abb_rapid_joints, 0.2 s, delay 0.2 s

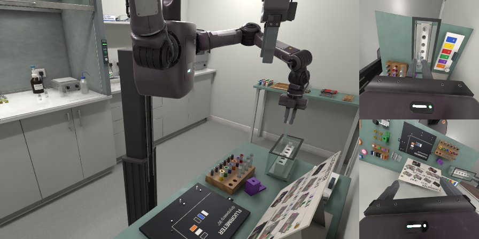R joints -5 146 32 109 -84 59 132, 392 -267 586, 0 0 -100, 0 100 0, 110. L joints 102 28 -120 76 -69 16 26, 573 201 251, -1 0 -100, 93 -37 -1, 14. Torso joints 928. Base. Camera 348 -857 639, -26 89 -38, 96 29 2
T_ROB_R: MoveAbsJ [-4.6,146.4,32.4,108.5,-84.1,59.2,131.9], vmax, fine, tool0;
T_ROB_R: g_MoveTo 110.0;
T_ROB_L: MoveAbsJ [102.4,28.0,-120.4,75.7,-68.9,16.5,26.4], vmax, fine, tool0;
T_ROB_L: g_MoveTo 14.5;
Set_torso [927.7];
Set_base [0.0,0.0,0.0];

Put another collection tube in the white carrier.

T_ROB_R: MoveAbsJ [-4.5,146.4,32.3,108.6,-84.2,59.2,131.9], vmax, fine, tool0;
T_ROB_L: MoveAbsJ [96.3,24.8,-123.6,60.6,-65.0,19.6,17.9], vmax, fine, tool0;
T_ROB_L: g_MoveTo 10.8;
